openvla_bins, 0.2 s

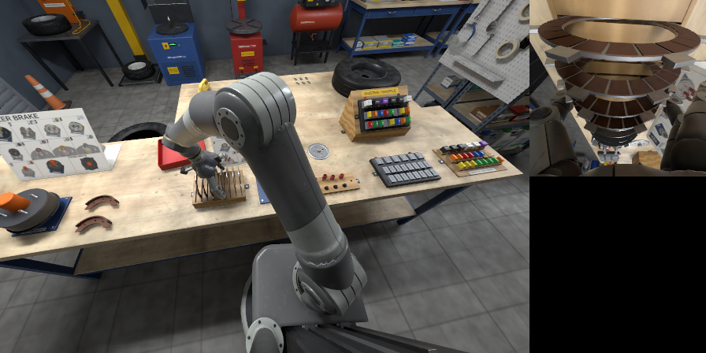R -190 18 803, 30 51 81, -17 -81 57, 134, tips 0 -80 176, 30 125 157, 0 78 178, -30 125 157. Camera 745, 0 -58 -82

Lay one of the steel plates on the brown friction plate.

128 128 128 128 128 128 202 128 136 128 128 128 128 128 121 128 128 128 128
